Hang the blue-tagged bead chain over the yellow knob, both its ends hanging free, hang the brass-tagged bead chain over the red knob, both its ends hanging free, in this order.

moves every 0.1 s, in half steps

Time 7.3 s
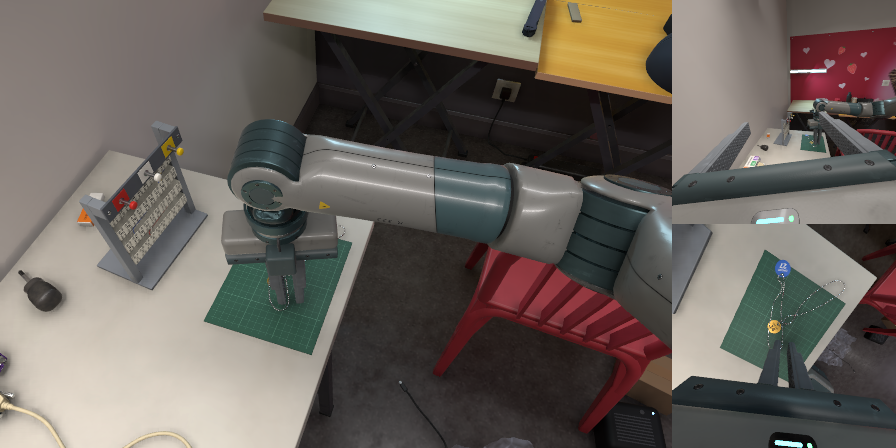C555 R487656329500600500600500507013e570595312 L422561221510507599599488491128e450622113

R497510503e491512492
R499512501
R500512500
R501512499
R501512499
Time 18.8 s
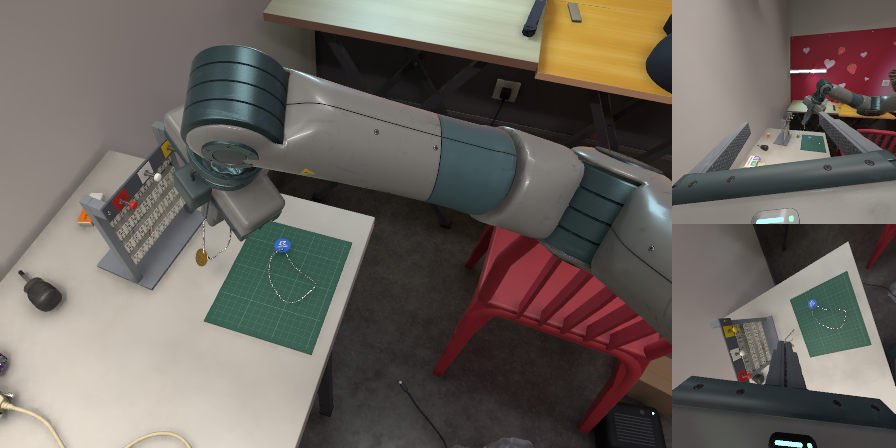C555 R465620338471590532558543431001e565589315 L422561221510507599599488491128e450622113

hold
hold
hold
hold
hold
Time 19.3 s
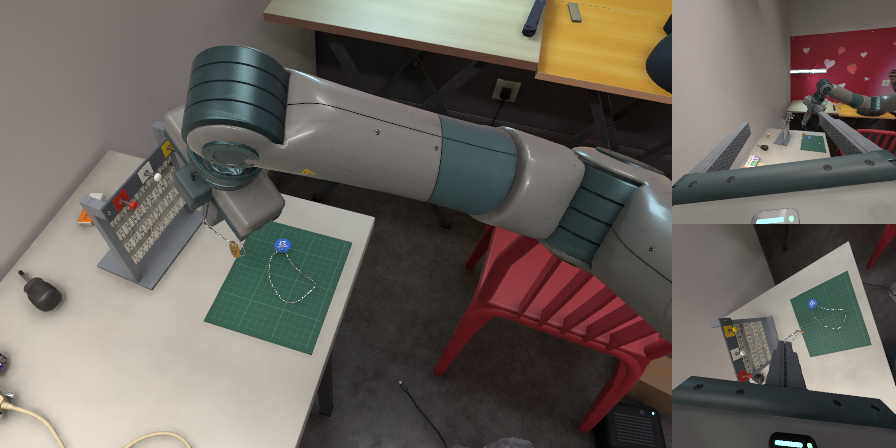C555 R465620338471590532558543431001e565589315 L422561221510507599599488491128e450622113

hold
hold
hold
hold
hold
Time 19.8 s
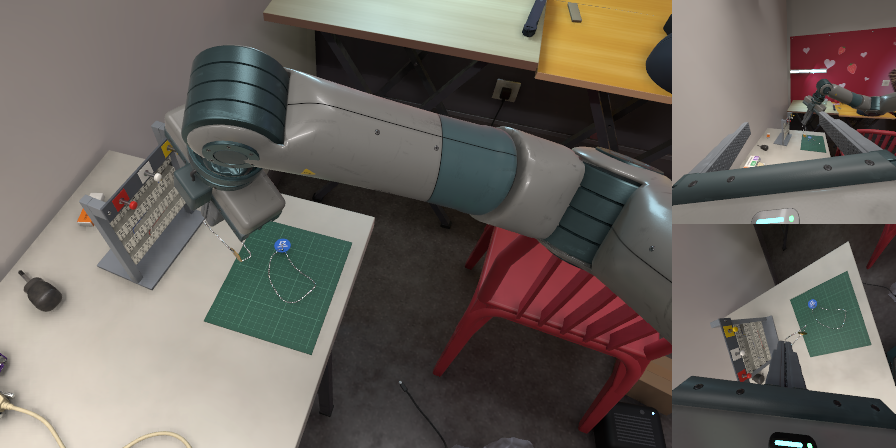C555 R465620338471590532558543431001e565589315 L422561221510507599599488491128e450622113

hold
hold
hold
hold
hold
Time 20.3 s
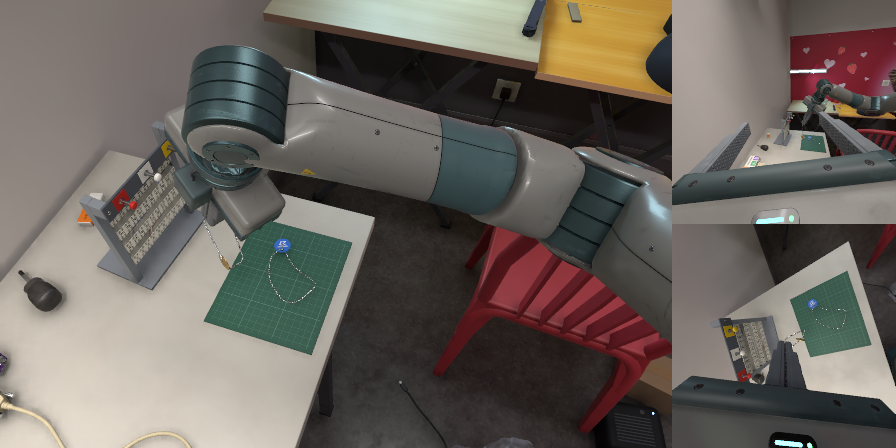C555 R465620338471590532558543431001e565589315 L422561221510507599599488491128e450622113

hold
hold
hold
hold
hold
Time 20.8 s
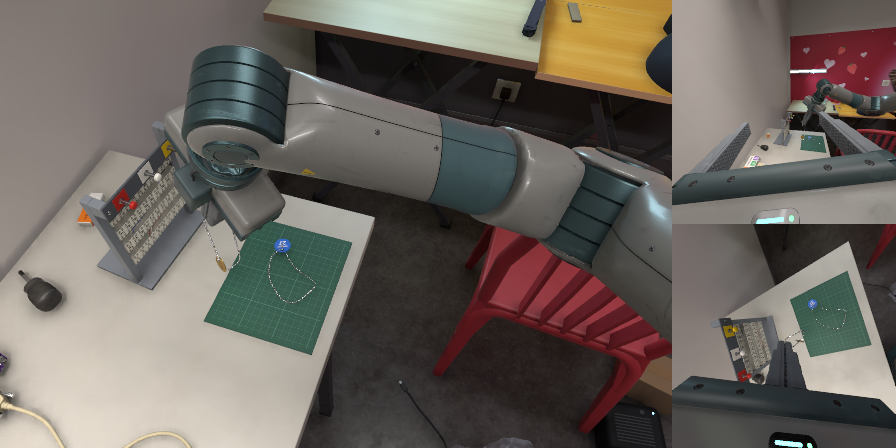C555 R465620338471590532558543431001e565589315 L422561221510507599599488491128e450622113

hold
hold
hold
hold
hold
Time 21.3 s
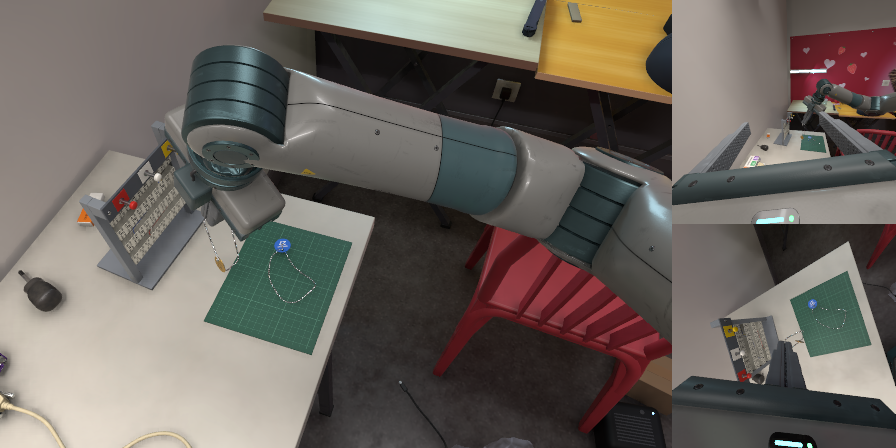C555 R465620338471590532558543431001e565589315 L422561221510507599599488491128e450622113

hold
hold
hold
hold
hold
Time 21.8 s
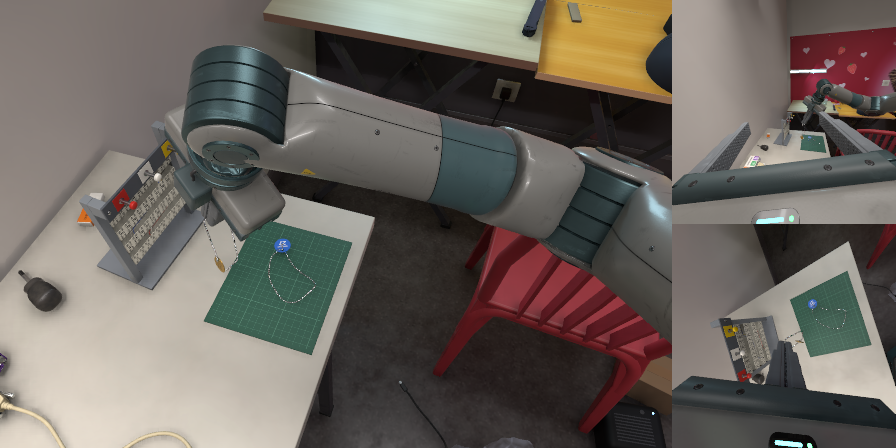C555 R465620338471590532558543431001e565589315 L422561221510507599599488491128e450622113

hold
hold
hold
hold
hold
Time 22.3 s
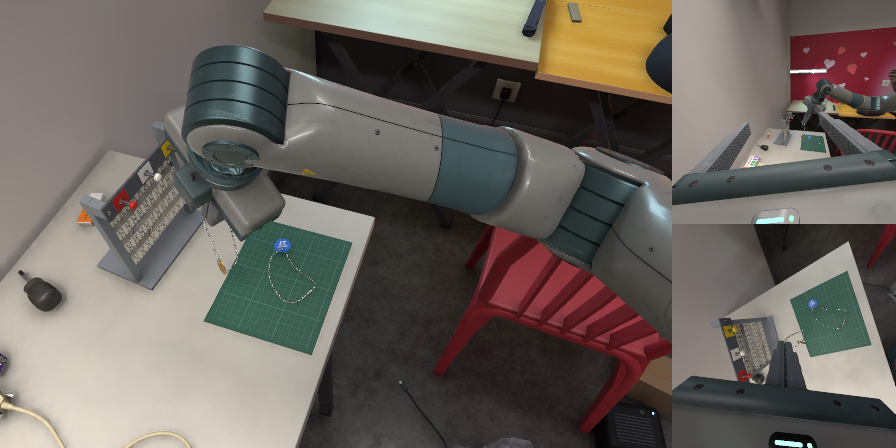C555 R465620338471590532558543431001e565589315 L422561221510507599599488491128e450622113

hold
hold
hold
R502520496499500499500
R503544492496500496500
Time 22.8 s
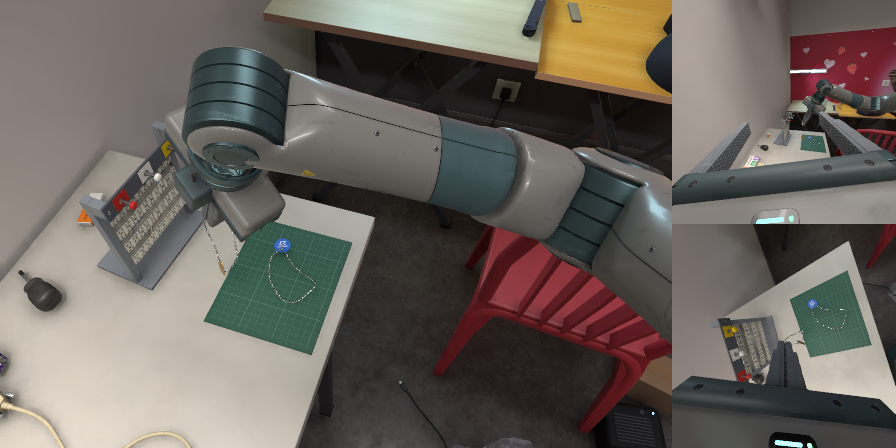C555 R466622338471590532558543431001e565589315 L422561221510507599599488491128e450622113

R513578478489500491500
R523598463484500485500
R540610446477500480500e506538476
R554610434474500477500e507538475
R559600431473500476500e508536476
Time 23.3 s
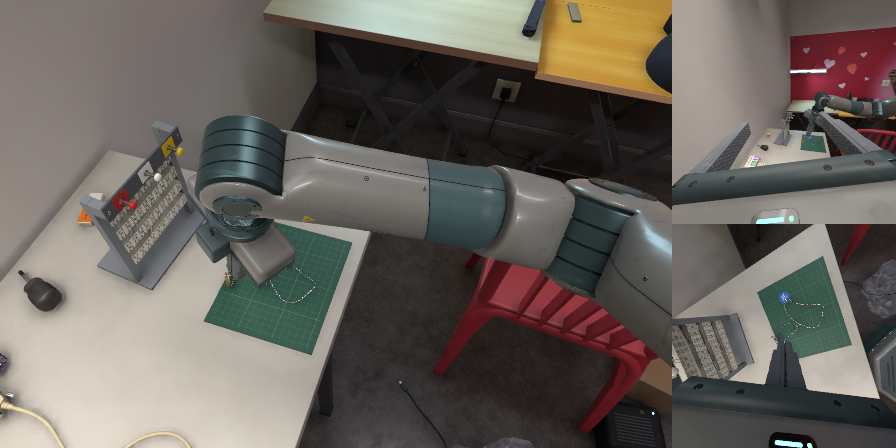C555 R472643329483597519563526426001e566596311 L422561221510507599599488491128e450622113

R556586434474500477500
R550566445476500479500
R542550454478500482500
R535536464483500483500
R530528471485500486500
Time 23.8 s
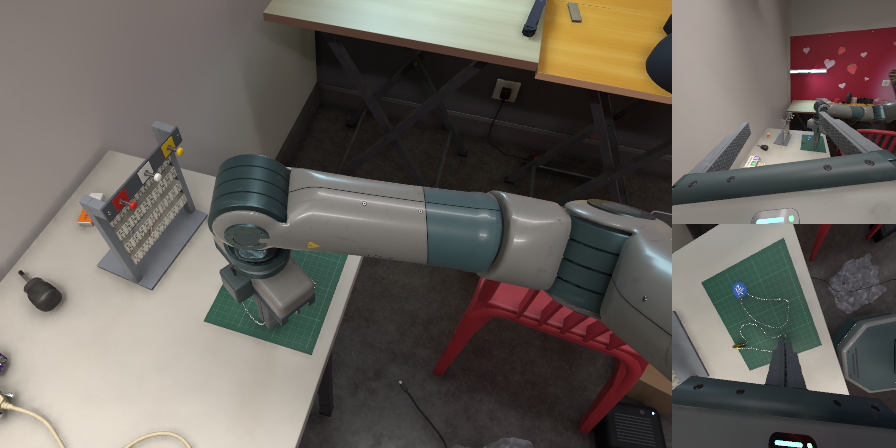C555 R481656319497600504565505424001e568600308 L422561221510507599599488491128e450622113

R520518480
R509508489495500494500
hold
hold
R501496499500500500500
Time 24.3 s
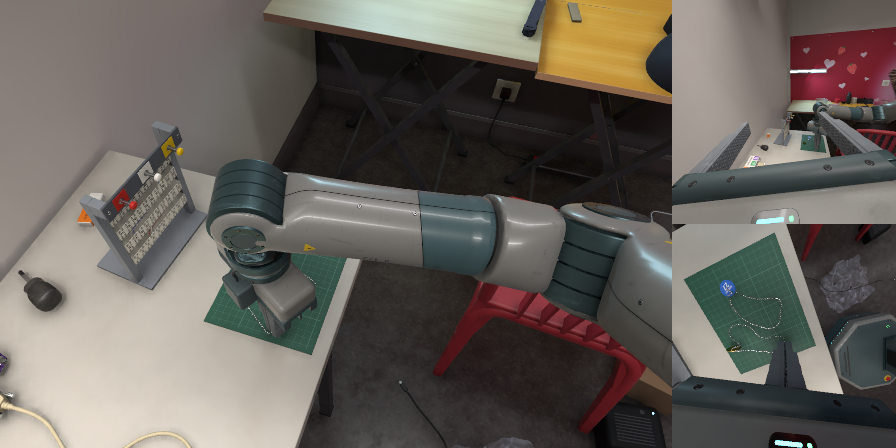C555 R483658318500600500565500424001e567600308 L422561221510507599599488491128e450622113

hold
hold
hold
hold
hold
hold
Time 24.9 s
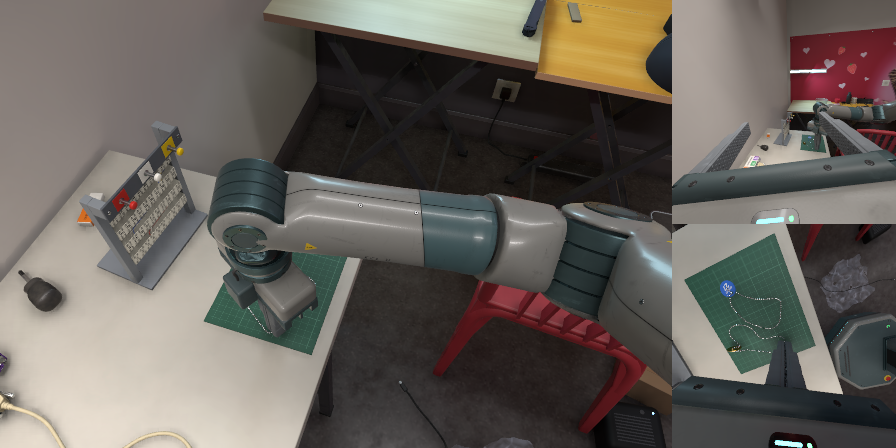C555 R483657318500600500565500424001e567600308 L422561221510507599599488491128e450622113

hold
R500498497500500500512
hold
hold
hold
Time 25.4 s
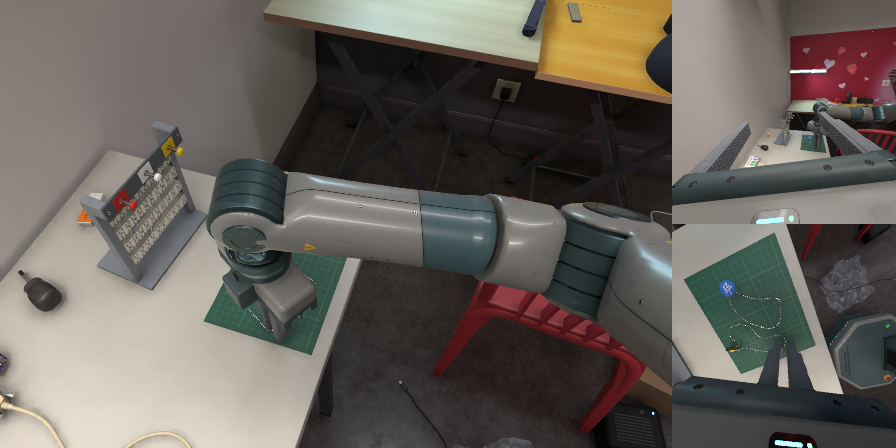C555 R483658318500600500565500424013e567600308 L422561221510507599599488491128e450622113

R503494500
R509480508500498500500
R520470522500496500500
R536474543500494500500
R548488557e537478515
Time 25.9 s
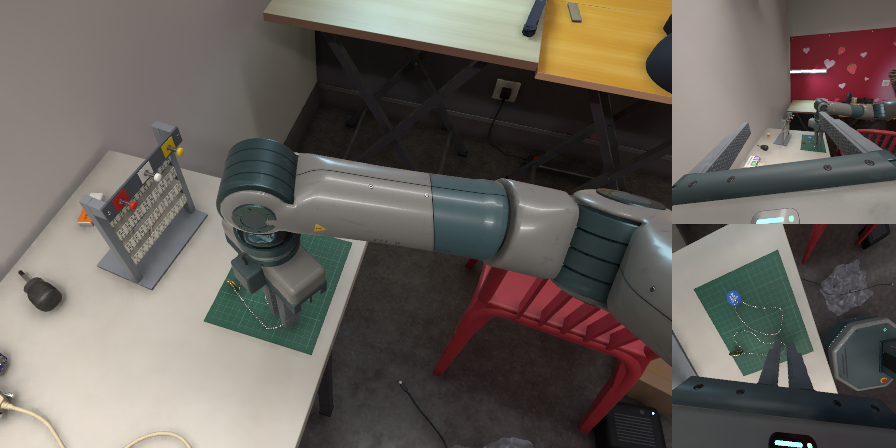C555 R486654322500600500567500425013e569598310 L422561221510507599599488491128e450622113

R543506555500496500500
R533512540
R517512522
R508504509
hold
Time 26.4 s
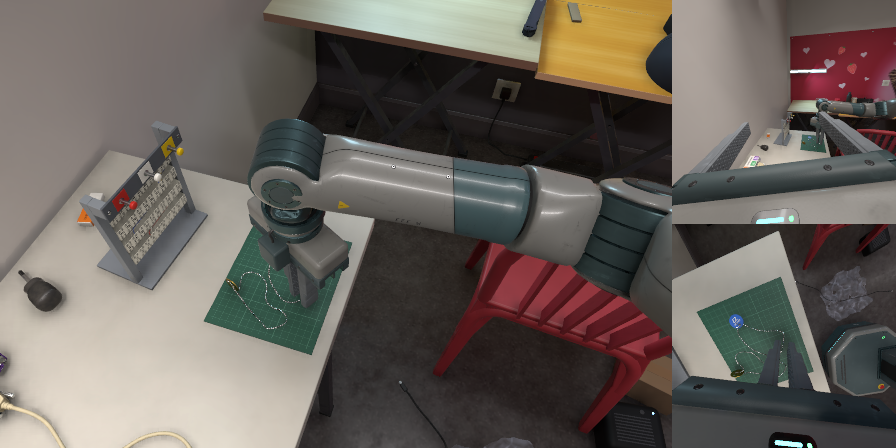C555 R492656329500600500568500426013e575596311 L422561221510507599599488491128e450622113

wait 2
R501500499
R501504499
R500510497
R500512497
R500512497501500501500
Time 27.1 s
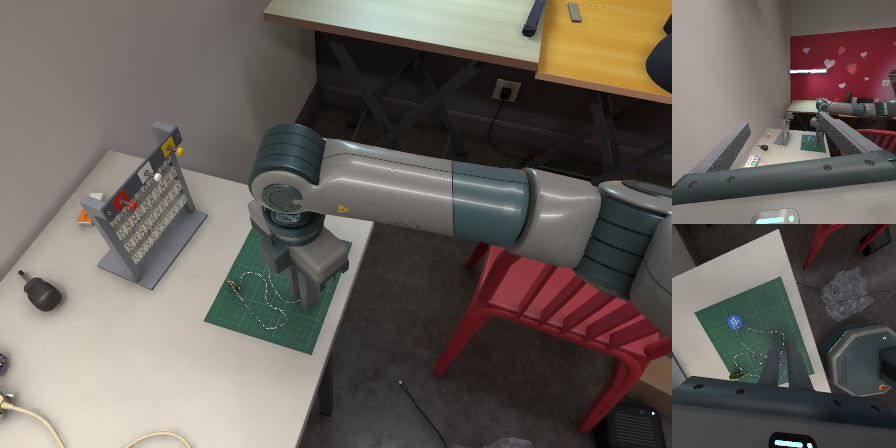C555 R492658329500600500568500426013e575596311 L422561221510507599599488491128e450622113

R500512497
R500512497
R500498497500500500500
hold
hold
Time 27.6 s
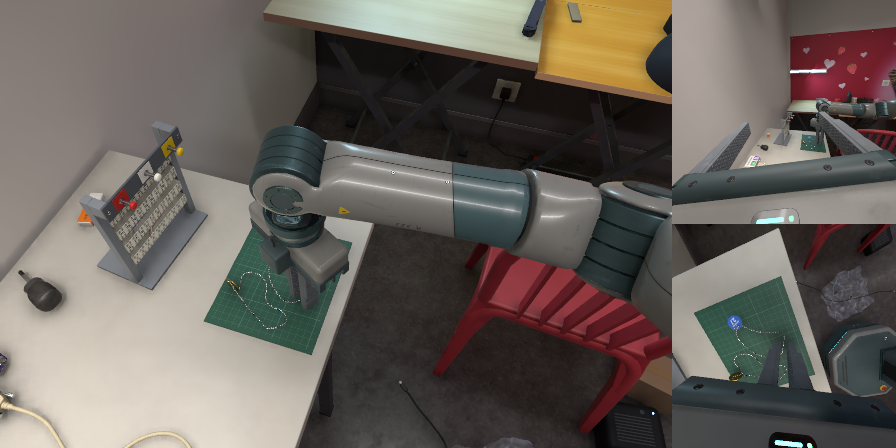C555 R492658329500600500568500426014e575596311 L422561221510507599599488491128e450622113

hold
hold
hold
R500498497500500500487
hold
hold
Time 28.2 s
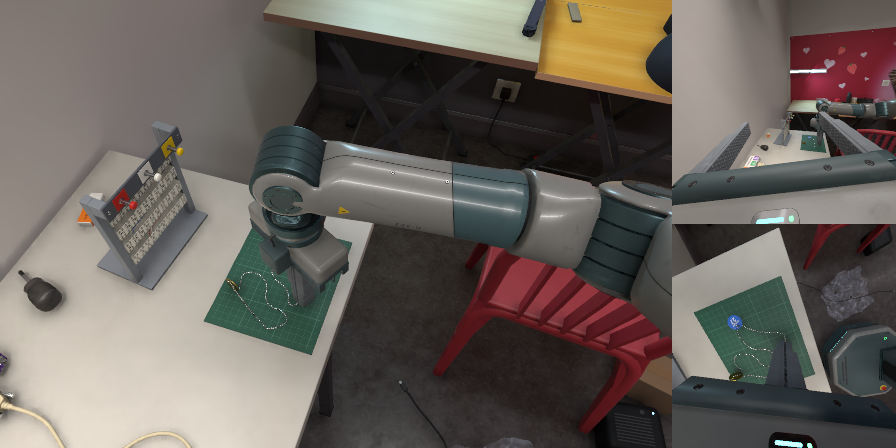C555 R492658329500600500568500426001e575596311 L422561221510507599599488491128e450622113

hold
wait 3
R500488500
R498476504501500501500
R492464515503498503500
R486458526507494505500
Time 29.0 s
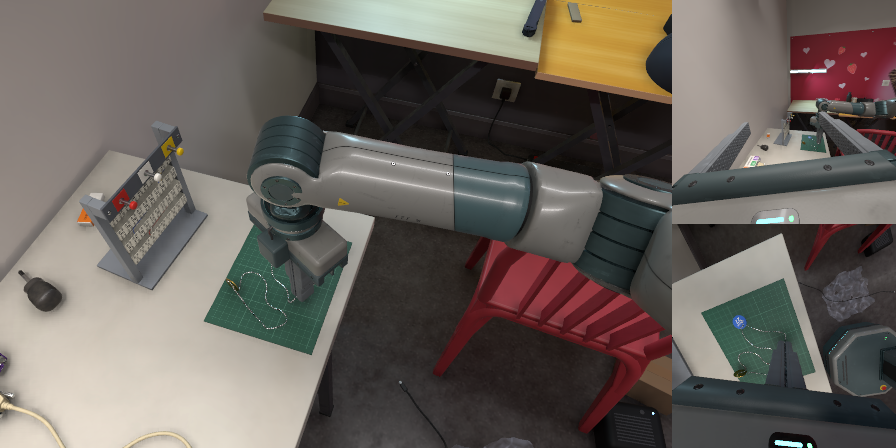C555 R491655331499600501568501427001e575595312 L422561221510507599599488491128e450622113

R478446538509490508500
R470430548514486509500
R466414555518482514500
R461404559522480515500e489464521
R460394557523476517500e493464519
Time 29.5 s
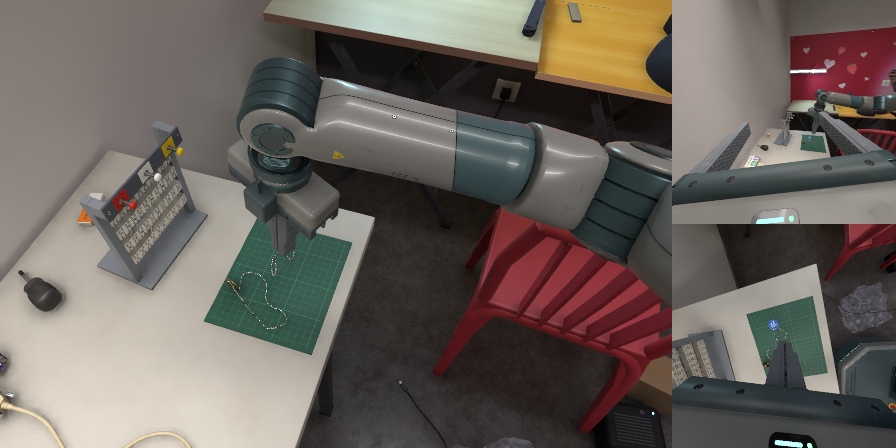C555 R484640342490599511575515436001e573588316 L422561221510507599599488491128e450622113

R456388553524474518500
R452384545526474520500
R448386538526476520500
R445396528523476517500
R445408522522478515500
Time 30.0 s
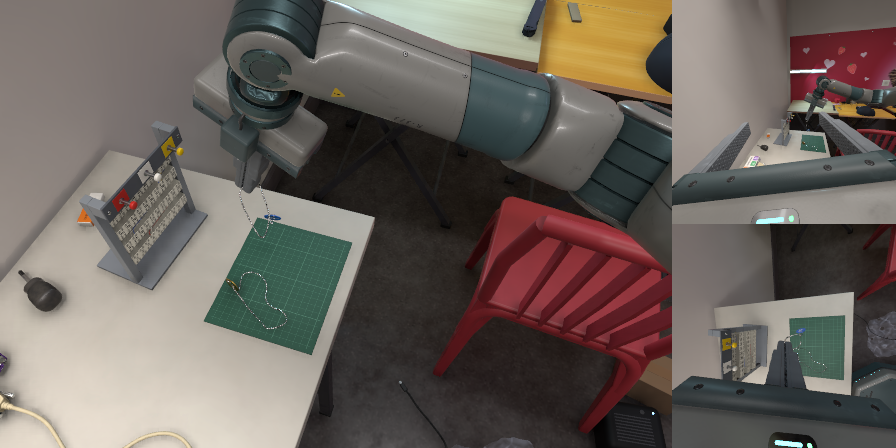C555 R474617350474593525582535455001e571580320 L422561221510507599599488491128e450622113

R448428520519482512500
R454446517515486511500
R462464512509490508500
R471476507508494506500
R483486502e483506496
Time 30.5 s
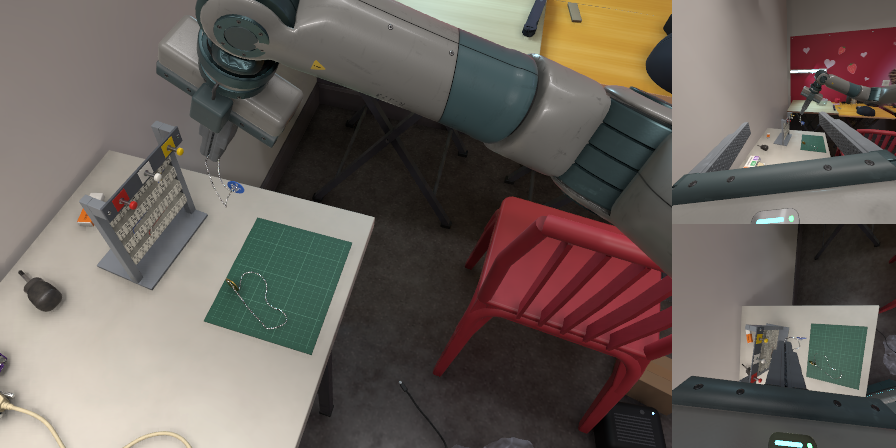C555 R465608354466589530583543465001e567577321 L422561221510507599599488491128e450622113

R493492498503498503500e489508497
hold
hold
R501498499
hold
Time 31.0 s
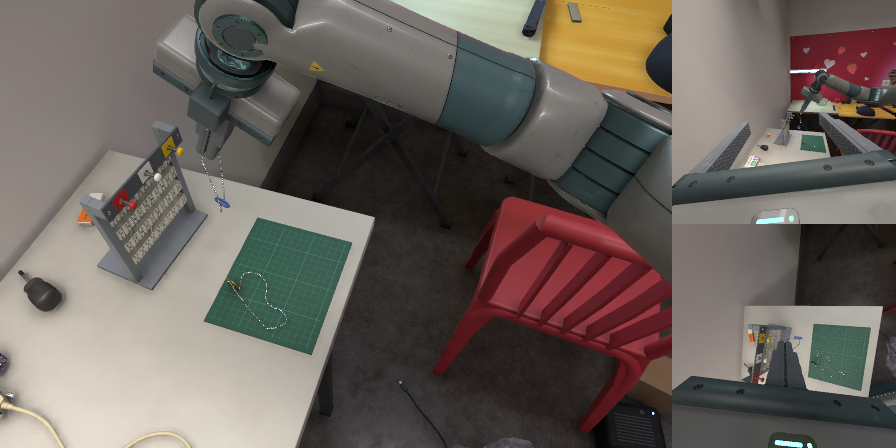C555 R464608354465589531583544466001e566578321 L422561221510507599599488491128e450622113

hold
hold
hold
hold
hold
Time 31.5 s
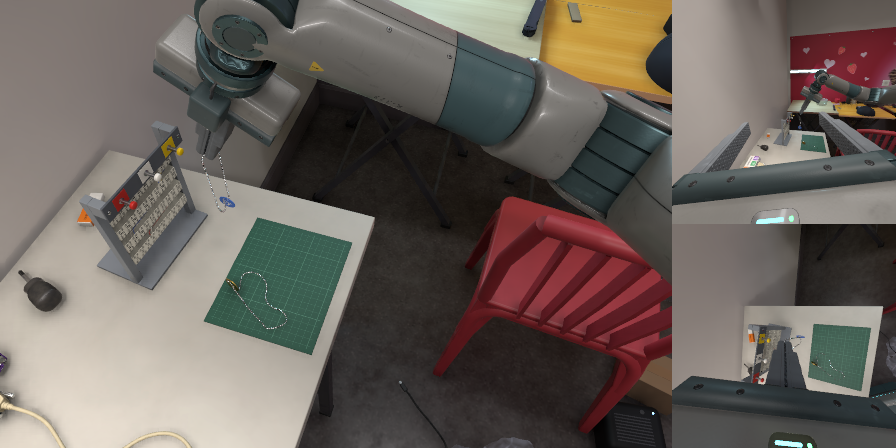C555 R464608354465589531583544466001e566578320 L422561221510507599599488491128e450622113

hold
hold
hold
hold
hold
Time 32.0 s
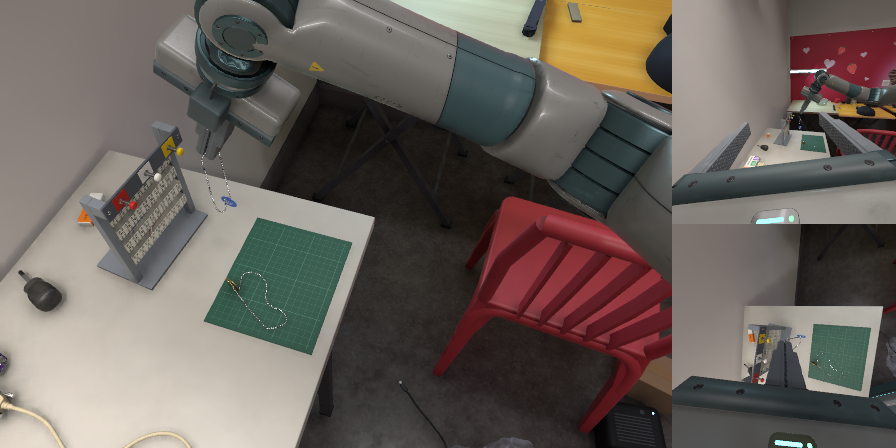C555 R464608354465589531583544466001e566578320 L422561221510507599599488491128e450622113

hold
hold
hold
hold
hold
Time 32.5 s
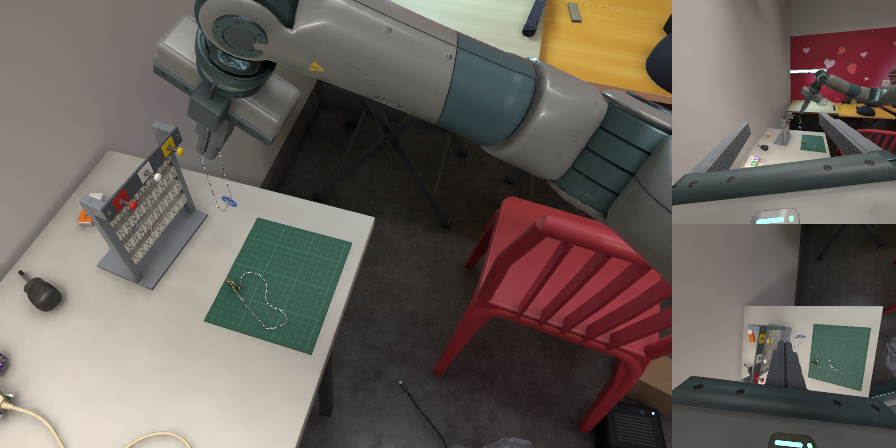C555 R464608354465589531583544466001e566578320 L422561221510507599599488491128e450622113

hold
hold
hold
hold
hold
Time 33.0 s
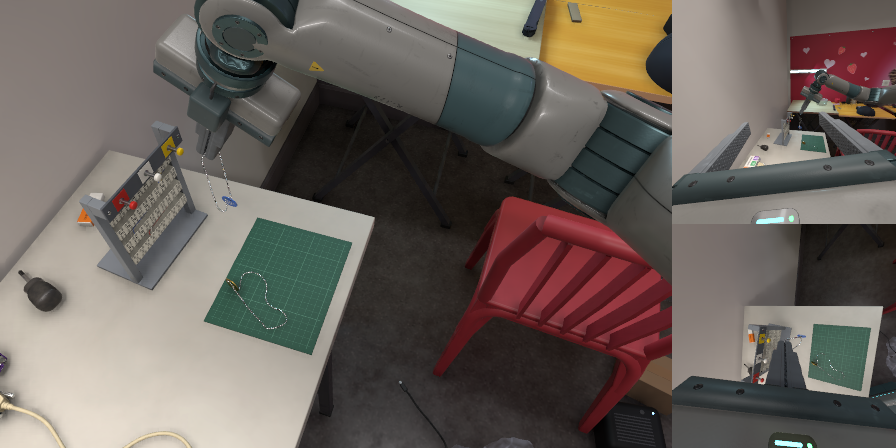C555 R464608354465589531583544466001e566578320 L422561221510507599599488491128e450622113

hold
hold
hold
hold
hold
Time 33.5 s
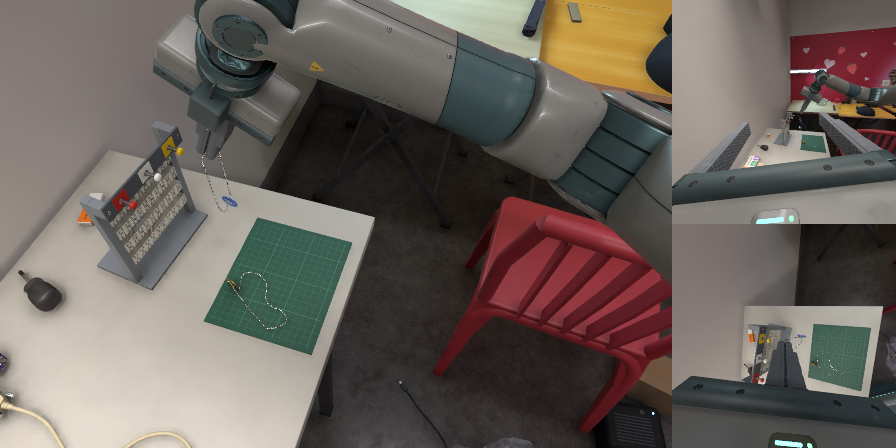C555 R464608354465589531583544466001e566578320 L422561221510507599599488491128e450622113

hold
hold
hold
hold
hold
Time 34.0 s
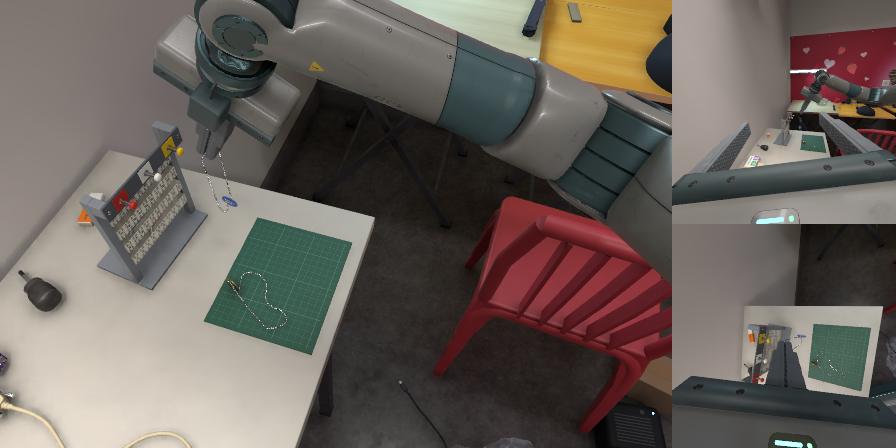C555 R464608354465589531583544466001e566578320 L422561221510507599599488491128e450622113

hold
hold
hold
R500496497
R494496500
R486496502
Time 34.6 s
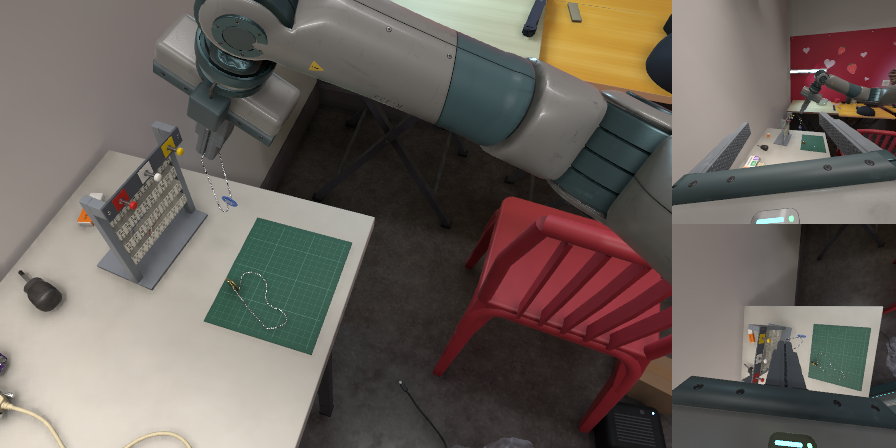C555 R464608354465589531583544466001e566578320 L422561221510507599599488491128e450622113

R478498506
R473498508
R467498511
R462498512
R462498512
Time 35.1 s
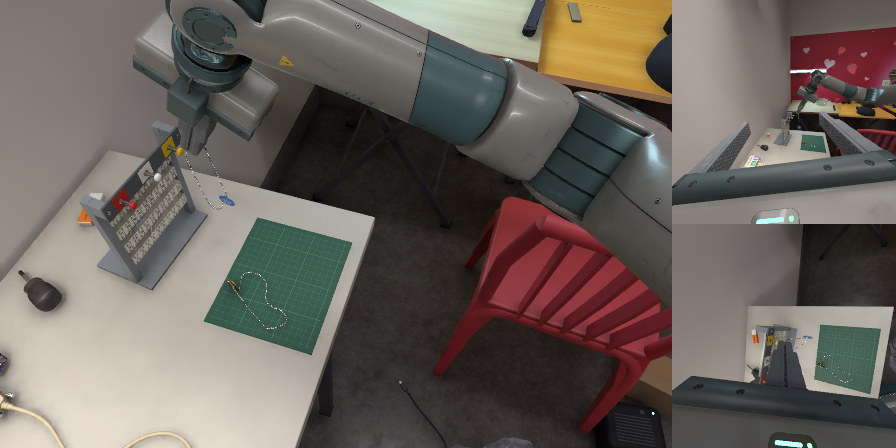C555 R458608356465589530583544466001e560578320 L422561221510507599599488491128e450622113

R464502511
R471502510
R478502509
R486504505
R491504502
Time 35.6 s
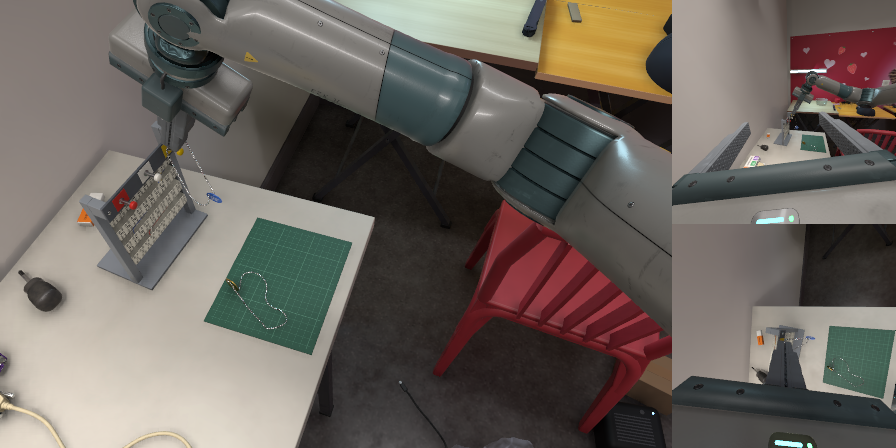C555 R452609359465589530583544466001e553578319 L422561221510507599599488491128e450622113

hold
R499502499
hold
R500498497
hold
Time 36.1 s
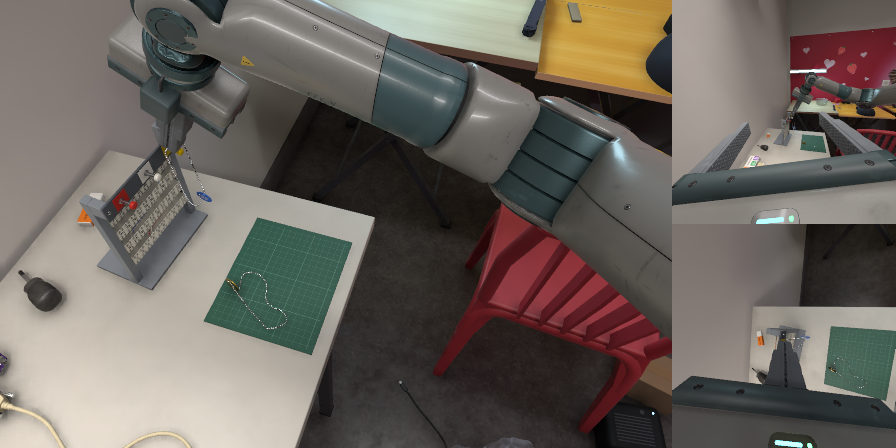C555 R451610359465589531583544466001e553578319 L422561221510507599599488491128e450622113

hold
hold
hold
R500496497
hold
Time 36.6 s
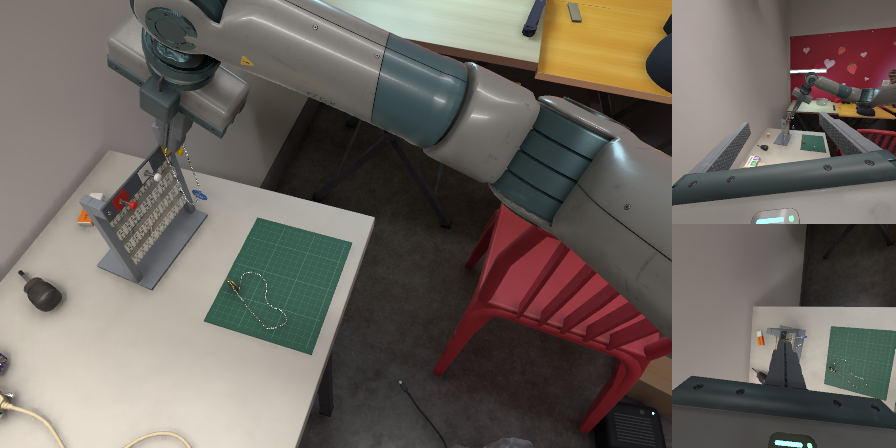C555 R451610359465589531583544466001e553578319 L422561221510507599599488491128e450622113

hold
hold
R502496496
hold
R502496496500500500512
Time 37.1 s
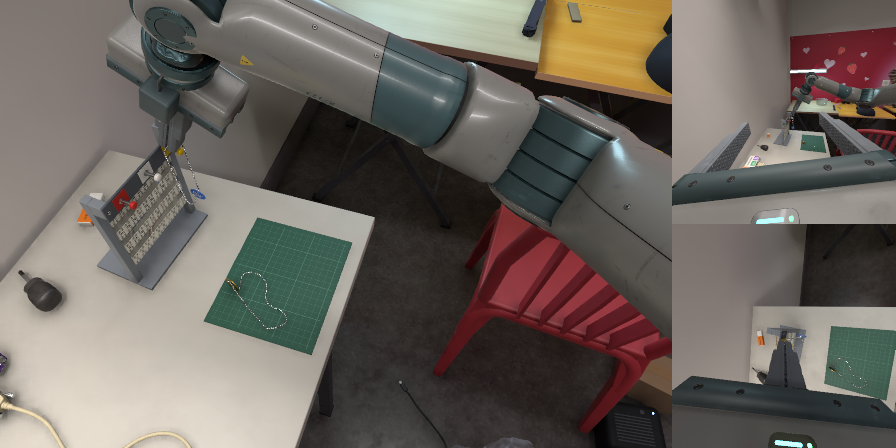C555 R451610359465589531583544466001e553578319 L422561221510507599599488491128e450622113

hold
hold
hold
hold
hold
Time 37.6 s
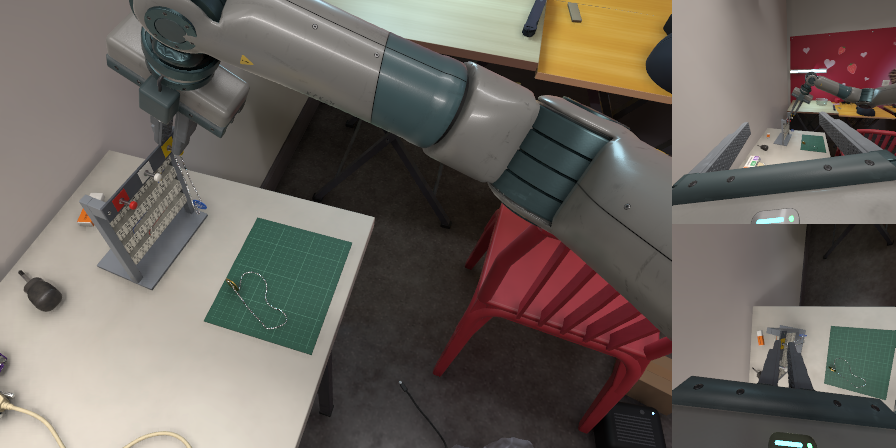C555 R451610359465589530583544466013e553578319 L422561221510507599599488491128e450622113

hold
hold
hold
hold
hold
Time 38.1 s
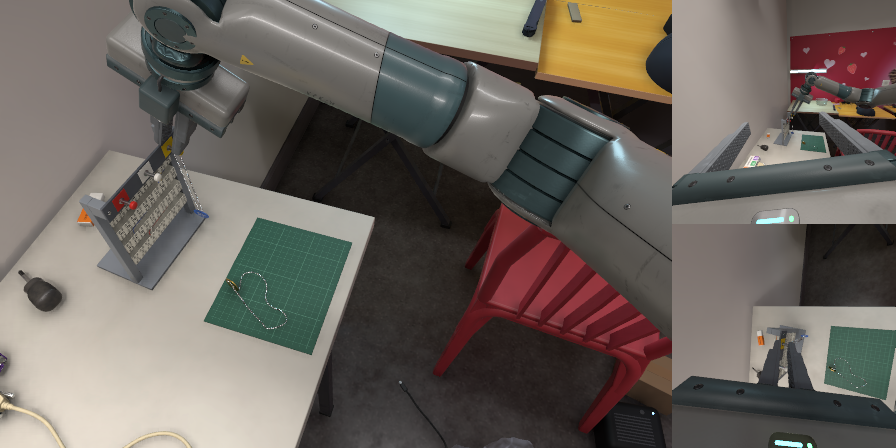C555 R451610359465589530583544466013e553578319 L422561221510507599599488491128e450622113

hold
hold
hold
hold
hold
